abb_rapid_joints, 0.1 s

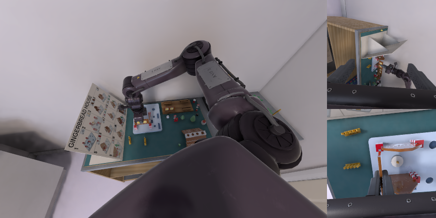R joints 94 32 -117 93 -64 2 -90, 490 -160 118, 0 0 -100, 86 -51 0, 4. L joints 105 146 -87 122 -72 47 137, 262 440 365, 66 -56 -50, 45 -23 86, 110. Torso joints 862. Base. Head -38 52. Camera 113 -44 716, 48 -38 -79, -61 -79 0
T_ROB_R: MoveAbsJ [94.3,32.4,-117.5,92.6,-64.5,2.5,-89.8], vmax, fine, tool0;
T_ROB_R: g_MoveTo 4.0;
T_ROB_L: MoveAbsJ [105.1,146.0,-86.8,122.2,-71.9,47.4,137.4], vmax, fine, tool0;
T_ROB_L: g_MoveTo 110.0;
Set_torso [862.3];
Set_base [0.0,0.0,0.0];
Set_head [-37.9,52.0];

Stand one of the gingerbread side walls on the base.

T_ROB_R: MoveAbsJ [93.7,31.9,-117.8,92.0,-64.0,2.0,-90.1], vmax, fine, tool0;
T_ROB_R: g_MoveTo 0.0;
